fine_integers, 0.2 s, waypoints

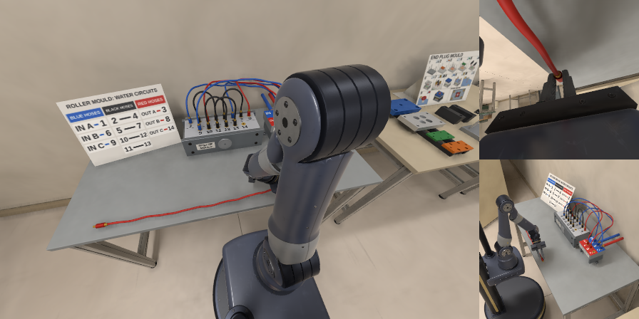R 305 -125 848, -2 -68 -74, 100 -4 0, 15. Base. Head -11 50. Camera 16 138 1425, 62 -13 -77, -20 -98 0
30496,-12452,84827,18251,17591,-7095,1546,0,0,0,-1995,8812

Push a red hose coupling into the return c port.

30820,-12777,88295,19990,17321,-6563,37,-4,5,1,-1988,8811
